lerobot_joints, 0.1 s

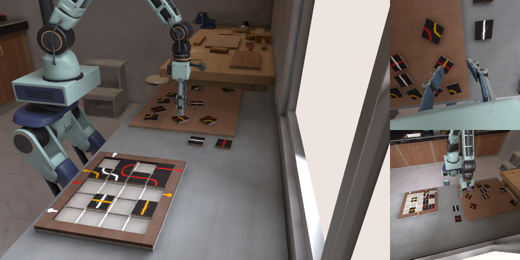R joints -14 32 -13 109 10 41 -11, 495 27 91, -1 0 -100, 11 -99 0, 70. Torso joints 355. Base. Camera 761 -1087 573, -17 88 -45, 98 19 2
{"j1.pos": -13.5, "j2.pos": 32.2, "j3.pos": -12.6, "j4.pos": 108.7, "j5.pos": 10.0, "j6.pos": 40.5, "j7.pos": -11.4, "grip.pos": 51, "t1.pos": 354.7, "forward.pos": 0.0, "left.pos": 0.0, "turn_left.pos": 0.0}

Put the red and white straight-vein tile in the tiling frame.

{"j1.pos": -19.9, "j2.pos": 33.8, "j3.pos": -13.4, "j4.pos": 106.6, "j5.pos": 11.8, "j6.pos": 41.1, "j7.pos": -7.8, "grip.pos": 51, "t1.pos": 355.2, "forward.pos": -0.1, "left.pos": -0.1, "turn_left.pos": 0.0}
